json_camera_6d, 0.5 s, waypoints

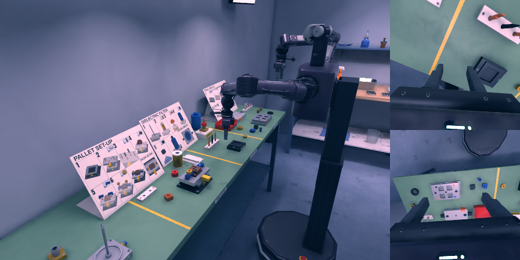R 617 -376 1841, 2 92 39, -52 34 -78, 110. L 186 34 1509, 1 92 39, 16 -39 91, 48. Base. Camera 766, -2 -92 -39
{"right": {"position": [0.617, -0.376, 1.841], "rotation": [0.853, 0.190, -0.486, -0.522, 0.342, -0.781], "gripper": 0.110}, "left": {"position": [0.186, 0.034, 1.509], "rotation": [-0.987, -0.055, 0.152, 0.161, -0.387, 0.908], "gripper": 0.048}, "base": [0.000, 0.000, 0.000]}

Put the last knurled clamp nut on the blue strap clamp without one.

{"right": {"position": [0.617, -0.376, 1.842], "rotation": [0.853, 0.189, -0.487, -0.522, 0.341, -0.782], "gripper": 0.110}, "left": {"position": [0.268, -0.015, 1.621], "rotation": [-0.931, 0.151, -0.331, -0.364, -0.365, 0.857], "gripper": 0.048}, "base": [0.000, 0.000, 0.000]}
